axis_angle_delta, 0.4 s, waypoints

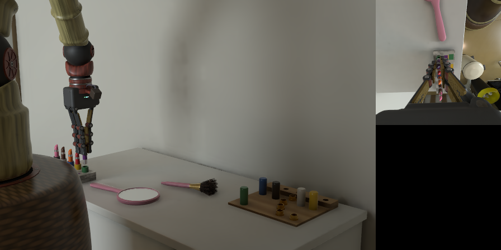R 485 409 100, 1 -1 -100, -100 0 -1, 10. Base. Camera -308 -874 477, 67 71 -21, 73 -69 -1

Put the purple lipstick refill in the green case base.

position: 0.0 0.0 -1.0; rotation: 0.99 0.14 -0.03 0.1; gripper: 0.7
base: 0.0 0.0 0.0
